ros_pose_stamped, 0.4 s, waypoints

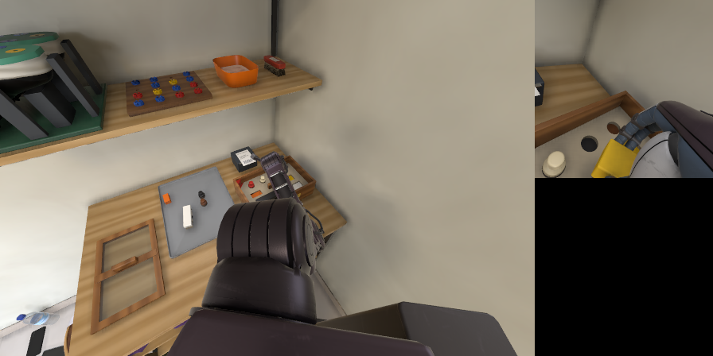R 98 -631 165, 22 -12 -97, -49 -87 0, 29, tips 12 18 104, 20 60 105, 5 60 105, -9 36 47, -18 35 43. Base. Head -83 49. Camera 58 -81 754, 8 -65 -75, -99 -12 0
pose: {position: {x: 0.0983, y: -0.6309, z: 0.1647}, orientation: {x: 0.959, y: -0.254, z: 0.123, w: 0.032}}
gripper: {position: 0.0294}
thumb: {thumb_x: 0.0117, thumb_y: 0.0178, thumb_z: 0.1040}
index: {index_x: 0.0196, index_y: 0.0596, index_z: 0.1050}
middle: {middle_x: 0.0054, middle_y: 0.0599, middle_z: 0.1050}
ring: {ring_x: -0.0088, ring_y: 0.0359, ring_z: 0.0467}
little: {little_x: -0.0184, little_y: 0.0354, little_z: 0.0426}
base: {forward: 0.0000, left: 0.0000, turn_left: 0.000}
head: {pan: -1.448, tilt: 0.849}

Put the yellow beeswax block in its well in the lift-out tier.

pose: {position: {x: 0.0412, y: -0.6804, z: 0.1549}, orientation: {x: 0.908, y: -0.398, z: 0.113, w: 0.056}}
gripper: {position: 0.0149}
thumb: {thumb_x: 0.0137, thumb_y: 0.0308, thumb_z: 0.1020}
index: {index_x: 0.0189, index_y: 0.0524, index_z: 0.1035}
middle: {middle_x: 0.0052, middle_y: 0.0533, middle_z: 0.1031}
ring: {ring_x: -0.0090, ring_y: 0.0361, ring_z: 0.0464}
little: {little_x: -0.0181, little_y: 0.0353, little_z: 0.0426}
base: {forward: 0.0002, left: 0.0001, turn_left: 0.000}
